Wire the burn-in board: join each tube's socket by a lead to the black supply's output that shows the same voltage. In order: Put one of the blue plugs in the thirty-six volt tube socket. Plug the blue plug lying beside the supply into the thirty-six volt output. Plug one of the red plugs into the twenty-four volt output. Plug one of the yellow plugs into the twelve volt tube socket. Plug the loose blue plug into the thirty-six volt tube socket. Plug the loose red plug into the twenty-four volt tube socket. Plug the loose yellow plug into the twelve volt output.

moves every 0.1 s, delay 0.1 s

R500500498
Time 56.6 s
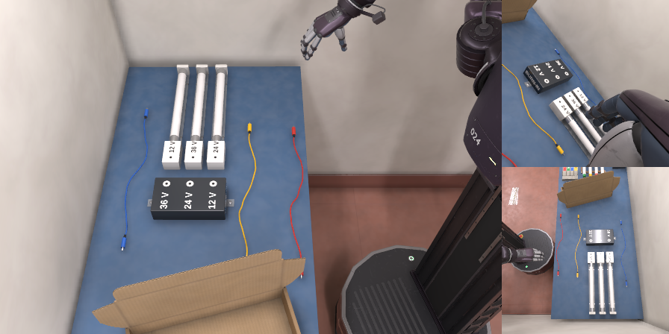C554 R543714496500600499404500473081t513490603i518589604m503590605r489590602l476588586e628652516

Rm500499500
Ri498500500m500484499r500491501l500498501
Ri496500500m500463488r500464495l502480506
R499500499i496500500m501454468r502447472l505455497
Rm502466464r502458456l506449473
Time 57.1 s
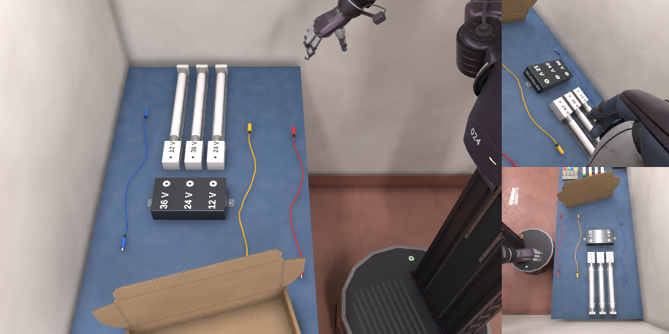C554 R543714496500600499404500473068t513490603i514589604m504551591r490551594l479564591e628652516

Rm501486474r502482464l503470461
Rl501491472
Rm500499495l500501487
Rm500500496r500501496l501500495
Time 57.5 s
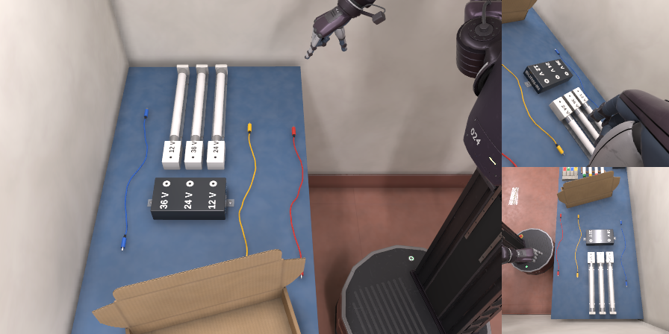C554 R543714496500600499404500473060t513489603i513588604m505537565r492533559l482532553e628652516

B503498498
Rr500500498 B511493492
B522486484
B533478475
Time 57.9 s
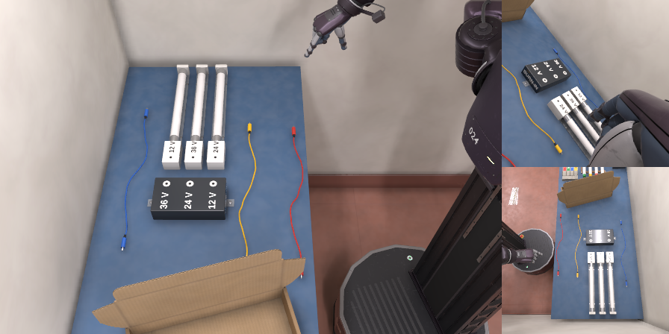C554 R542713499499600500403499476060t513489603i513588604m505537562r492533556l482532550e625652518

R494502500 B541473469
B548467464
B553464461
B555462459
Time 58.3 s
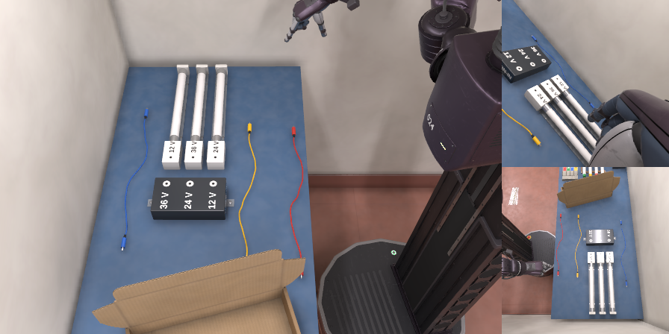C554 R528714516500600499401500485061t513489603i513588604m505537562r492533556l482532550e615652526

B555463458
B551465460
B547468464
B541472470
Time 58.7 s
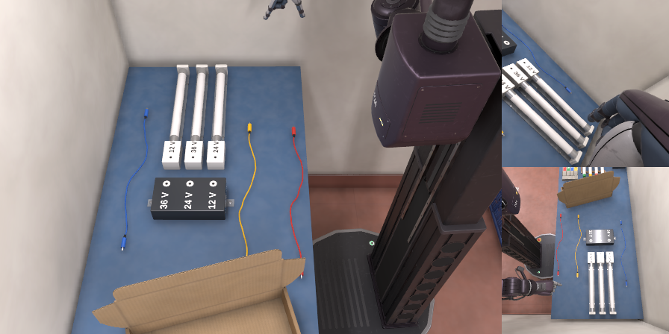C554 R516714537500600499400500497061t513489603i513588604m505537562r492533556l482532550e604652537

B532479476
B521486484
B511493492
hold
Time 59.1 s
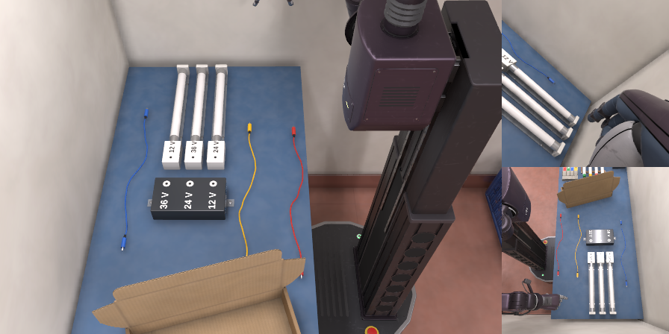C554 R511714548500600499400500502061t513489603i513588604m505537562r492533556l482532550e599652542

hold
hold
hold
hold
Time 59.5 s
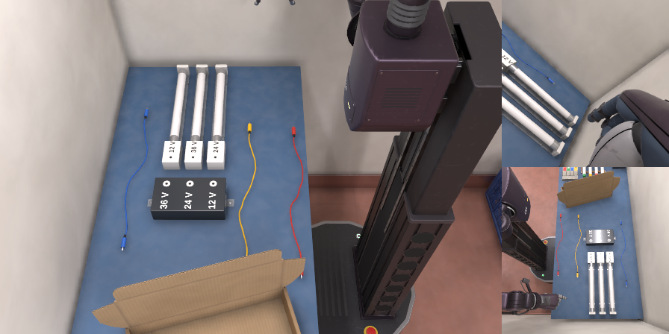C554 R512714547500600500400500502061t513489603i513588604m505537562r492533556l482532550e599652542

R498501499
R499504498e500504500
R500510498e500511500
R500517499e500519500
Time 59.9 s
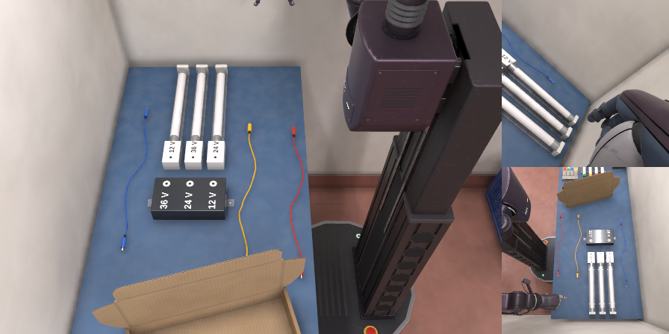C554 R512716547500600499400500502061t513489603i513588604m505537562r492533556l482532550e599654542

R499523499e500522501
R499526499e498521501
R499525499e498522501
R499523499e499522500
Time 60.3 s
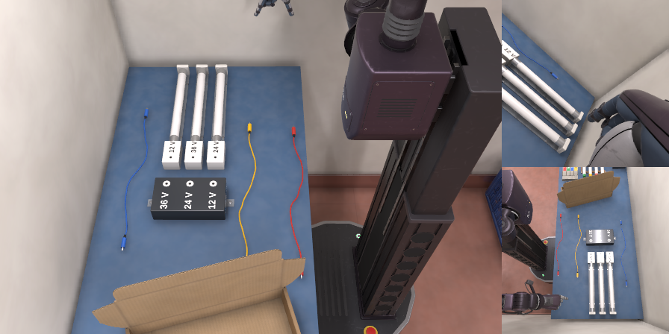C554 R512725547500600499400500502061t513489603i513588604m505537562r492533556l482532550e599662543

R499522498e500524500
R499524498e499524500
R499524499e500525500
R499526499e500526500
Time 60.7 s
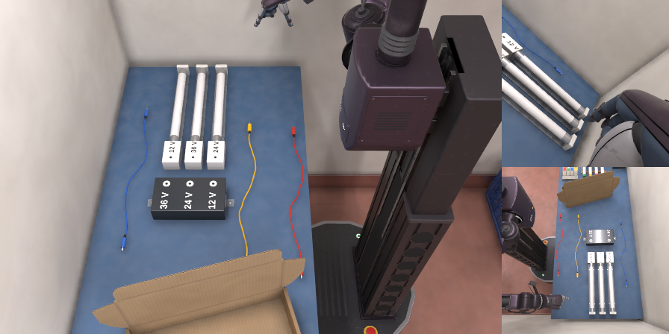C554 R512735547500600499400500502061t513489603i513588604m505537562r492533556l482532550e599671543

R499525499e500526500
R499525498e500526500
R499523499e500525500
R499524499e500526500
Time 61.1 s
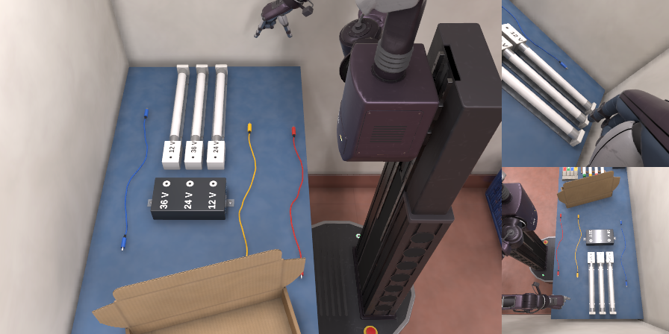C554 R512745547500600499400500502061t513489603i513588604m505537562r492533556l482532550e599681543

R500524499e500525500
R500522498e500524500
R499516499e501521499
R499509499e502514499
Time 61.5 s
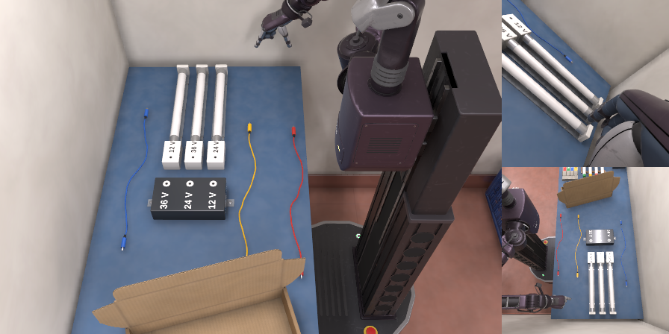C554 R512753547500600499400500502061t513489603i513588604m505537562r492533556l482532550e599690543

R499503499
hold
hold
hold
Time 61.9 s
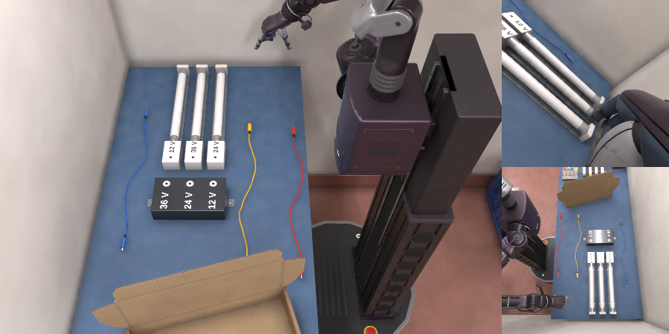C554 R512754547500600499400500502061t513489603i513588604m505537562r492533556l482532550e599692542

R498501498t500501500i499498500
R490503496502500500500t500508501i499491499
R479507493504500500500t500512496i500488492
R462513488507499500500t500514490i500489489
R448517484509499500500t500512487i500491488
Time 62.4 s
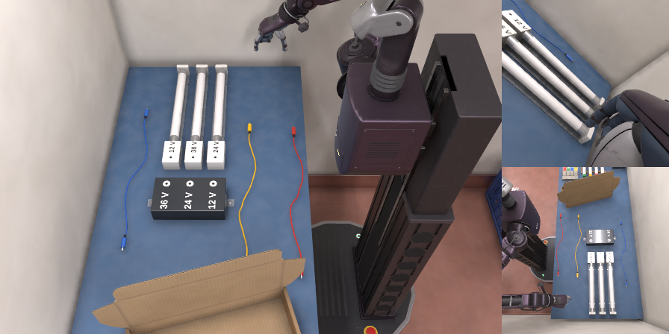C554 R507755546500600503400500502043t513500602i513574601m505537562r492533556l482532550e592693546

R438520481510499500500t500511490i500490493
R434521480511500500500t500511495i501490497
R435521480512500500500t501510498i502489499
R436520480512500500500t501509499i500497499
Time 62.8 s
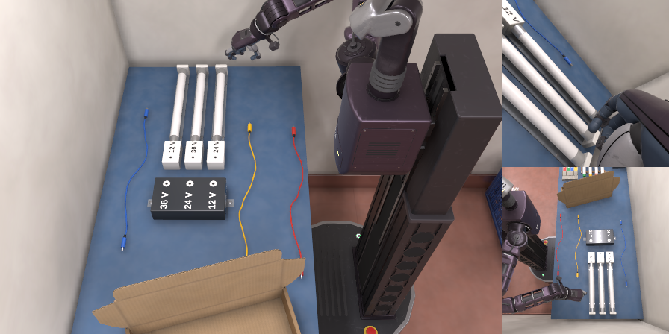C554 R484763540501599516400500501022t513515591i514562592m505537562r492533556l482532550e565704554

R436520480512499501500t501511497i502490496m500500498r500501498l500501499
R435521480512499501500t500504500i500496500m501500500r500501500l500501500e427527486
R435522480513499500500t500502499i501491498r500500499l500500499e429523479
R435521480513499500500t501513495i503483492m500500498r500500498l500500498
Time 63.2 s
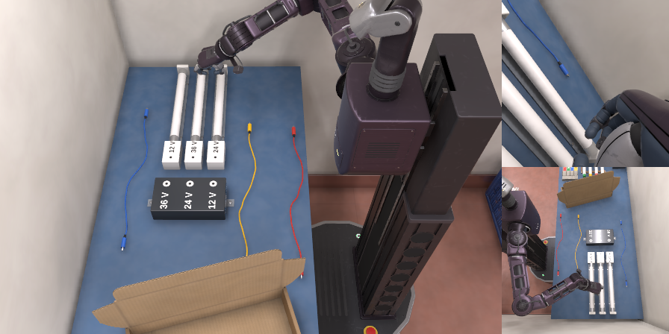C554 R459771533500595531400500500009t514524589i515554590m505537561r492534555l482533550e536714549

R437521480512499500500t500500501i500500501m500500501r500500501l500500501
R437521481512499501500i498508504r500500501l500500501
R438521482512499501500t500493503
R438522482512499501500
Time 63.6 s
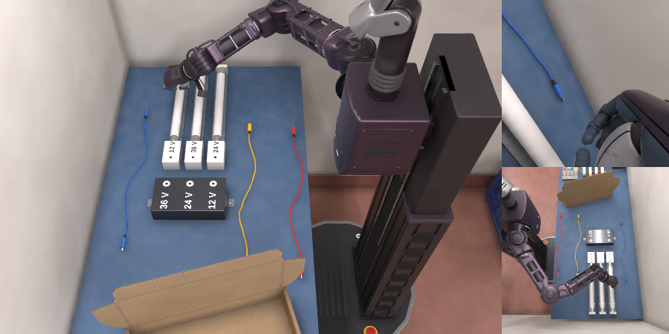C554 R433779526500589545400500499006t514526590i515552591m506537562r492534555l482533550e512723534

R446524483511500500500
R458525487510500500500
R475522493507499501500
R489516497504499501500
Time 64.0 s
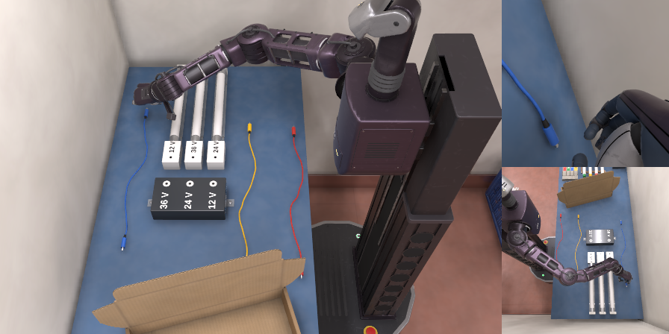C554 R413789520500582557400501499009t514524590i515555591m506537563r492534555l482533550e497730514

R498509500
R501503500
hold
hold
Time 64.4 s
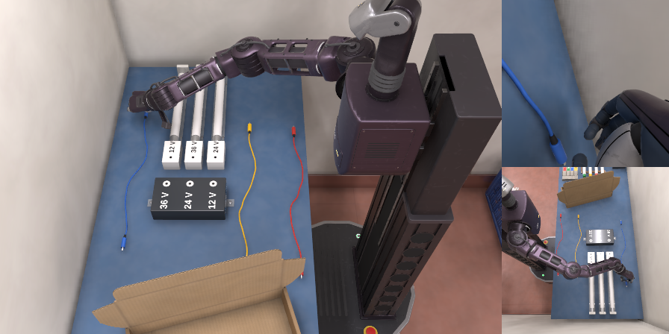C554 R412792520499581559400500498009t514524590i515555591m506537562r492534555l482533550e497732511

hold
hold
hold
R501498499
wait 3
R500506500500501500500
R499513501500503500500
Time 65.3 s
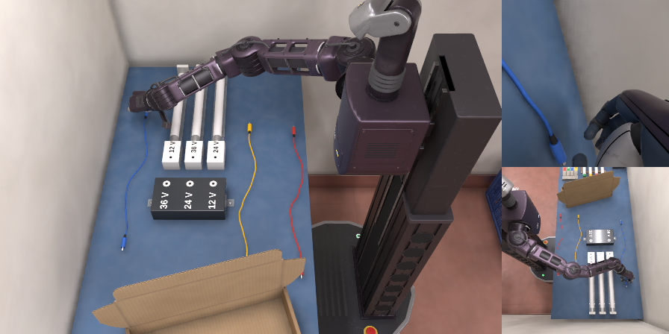C554 R412792520499581559400500498009t514524590i515555591m506537562r492534555l482533550e496732511

R499518502500504500500
R499519502
R500516501501502501500
R501511500
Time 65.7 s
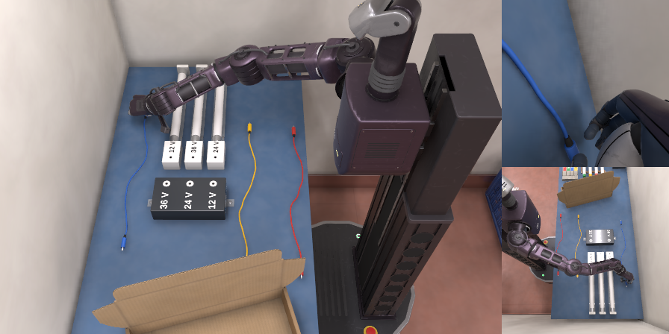C554 R411799521502581559400501503009t514524590i515555591m506537562r492534555l482533550e495736504

R501505499
hold
R501500499
hold
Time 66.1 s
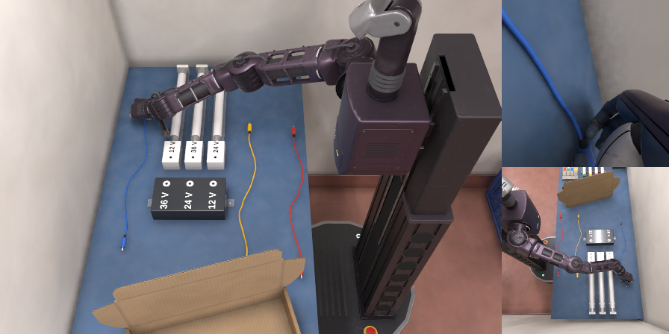C554 R411801522502581559400500503009t514524590i515555591m506537563r492534555l482533550e495737502

hold
Rt500505500i500496500
R501500500
Ri501495500
Ri501495500
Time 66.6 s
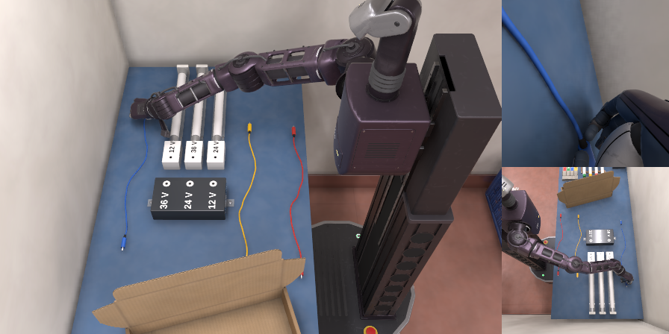C554 R411801522502581559400500503004t514528590i515553592m506537562r492534555l482533550e495737502

Ri500495500
Rt500496500i500495500
Rt501501499i501497499
Rt502508496i502491495m500500498r500500498l500500499
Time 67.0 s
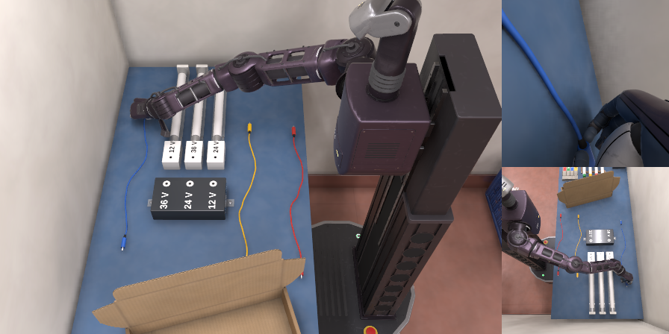C554 R411801522501581559400499503004t514527590i515550592m506537562r492534555l482533550e495737502

Rt502515492i503487491m500500497l501500498
Rt502514492i503486491r500500497
Rt502515492i503485491m500500497l501500498
Rr500500498l500500498
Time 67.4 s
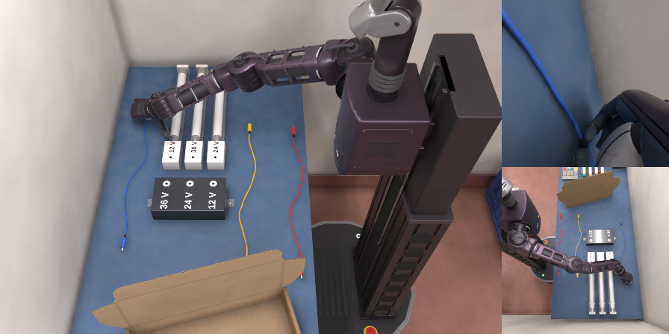C554 R411801522502581559400500503002t515529590i515549591m506537559r492534552l483533547e495737502

Rm500500497r500500498l500500498
Rr500500498l500500498
hold
Rm500500498r500500498l500501498
R501499500
R501496500
R501490500m500500498r500501499l500501499
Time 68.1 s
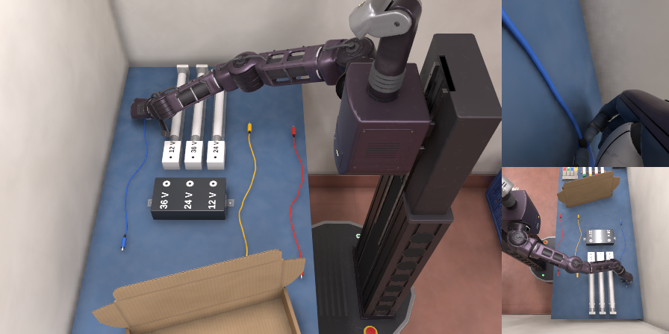C554 R411801522502581559400500503002t515529590i515549591m506537555r492534549l482534544e495737503

R501484499t501511494i502489493r500501499e500488512
R501480499t500506497i501493496m500501498l500501499
R501479499r500501499
R501484499
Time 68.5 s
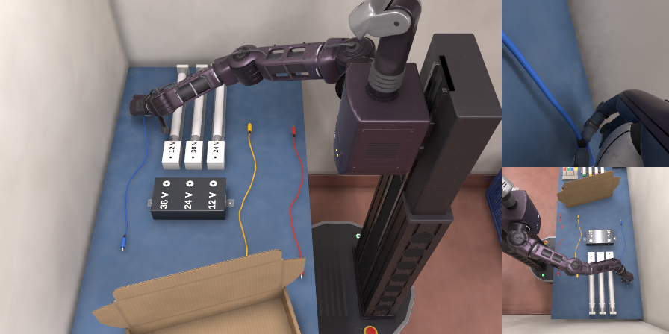C554 R411795522502581559400500503002t515529590i516549592m506538553r492534548l482535543e495732508

R501491499t501507497
R501497499
hold
hold
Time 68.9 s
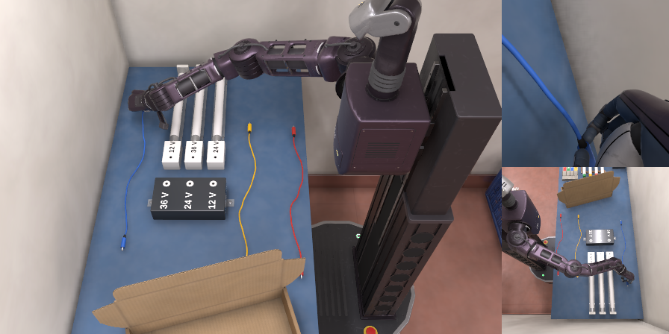C554 R411792522502581559400500503002t515528590i515549592m506538552r492535547l482535543e495731509

R504493496496500500500
R509485491491500500500
R518472483483500501500
R526465475476500502500t501509496i502492495r499501500
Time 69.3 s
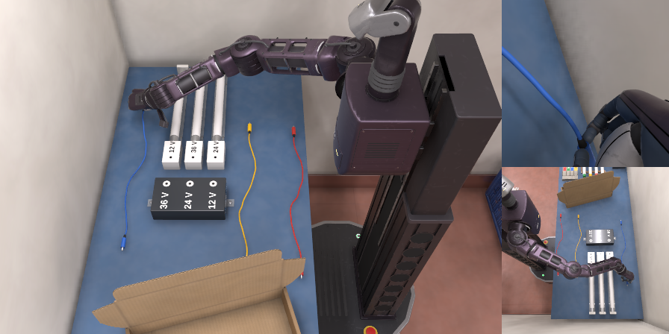C554 R413789519502585553400500503002t515528590i515549592m506538552r492535547l482535543e498728516

R535464467471499502500t501510495i502490494
R540470462469499501500t501512494i502489493
R543478458468499501500t502513493i503487492
R544485456467499501500t502515492i502486491e532497530
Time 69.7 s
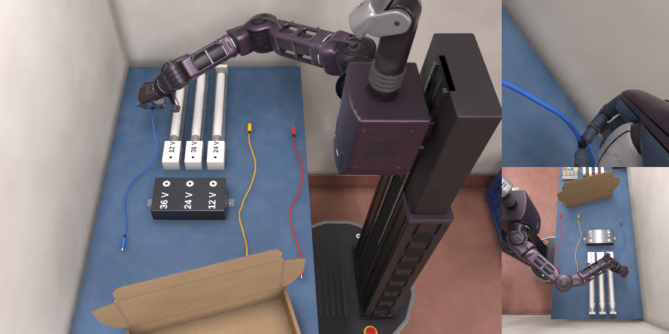C554 R426777506499598518400498503002t514529590i518549592m506538552r491536547l482535543e510724532

R545489456467499501500i501485490
R546490455467499501500
R545491455468498501500
R545492454467498501500
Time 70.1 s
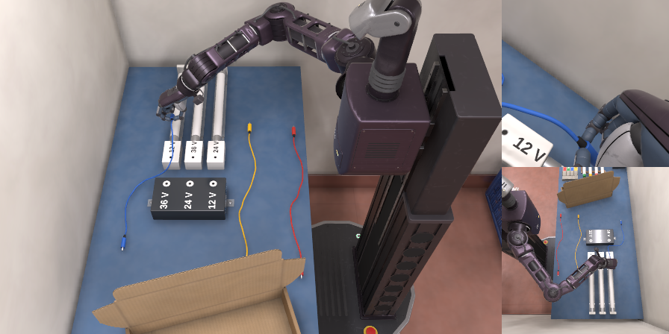C554 R443772488496597476400496503001t514530589i516548592m506538552r491536547l482535543e522725541

R545492454467498501500
R545493455467498501500
R543495456467498501500
R539499459469498501500
